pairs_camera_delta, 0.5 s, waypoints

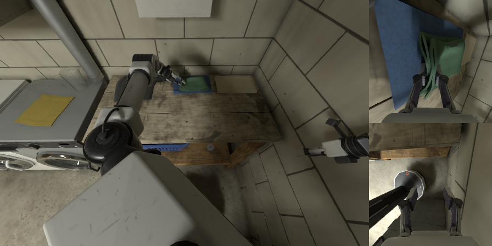R 503 126 525, -19 37 91, 98 6 18, 60. L -17 -308 974, 70 23 68, 70 -44 -56, 18. Camera 1550, 0 -54 -84

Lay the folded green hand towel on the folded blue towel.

R: position x=+0 y=+0 z=+0 | L: position x=-4 y=-5 z=-9 rotation rx=+0.1 ry=-0.9 rz=+0.0 grip=+26
